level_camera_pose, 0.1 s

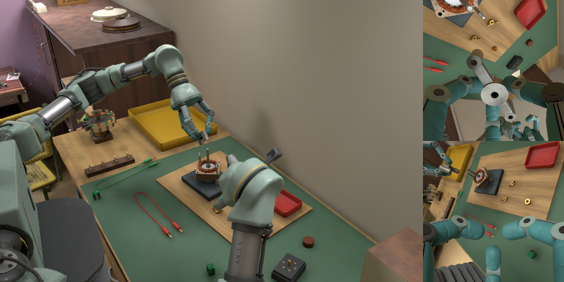R 34 542 727, -10 59 81, 22 80 -56, 24, tips 0 -20 133, 17 10 132, -17 10 132. L -53 574 1025, 37 77 -51, 90 -18 39, 24, tips 0 21 146, 16 -10 146, -17 -11 145. Base. Camera 804, -2 51 86, 100 4 0
R508636432490559581522580444024t500500500i500500500m500500500 L487643506537577449590482539024t500500500i500500500m500500500 B500500500

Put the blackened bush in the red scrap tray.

R503632446467543584529589465024 L485639500549555432587466535010t500473485i468520474m529520477
